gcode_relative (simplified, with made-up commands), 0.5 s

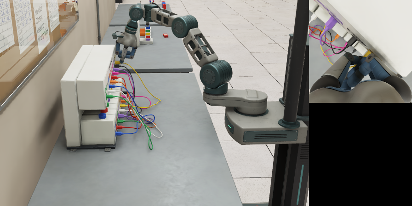R 657 -311 223, 31 -1 -95, -4 -100 0, 0, tips 0 7 149, -23 0 93, 0 24 157, 16 0 121. Base. Camera 566 1698 789, -3 -93 -37, -100 4 -1

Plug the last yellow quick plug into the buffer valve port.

G91 G1 X-10.0 Y-0.7 Z-1.0
